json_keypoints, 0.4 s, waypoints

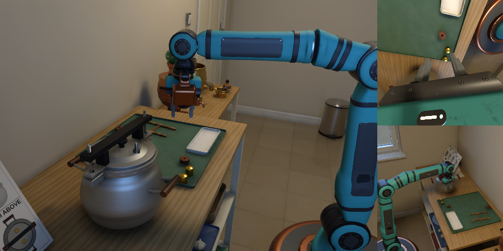R 664 80 210, 0 0 -100, -95 -31 0, 48. Camera 414 994 601, 22 -88 -42, -97 -26 4
{"arm": {"points": [664.4, 79.4, 329.9, 696.3, 90.6, 209.8, 632.1, 69.4, 209.9]}}

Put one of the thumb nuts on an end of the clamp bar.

{"arm": {"points": [655.9, 54.3, 175.5, 686.1, 70.7, 55.7, 626.2, 39.2, 55.4]}}
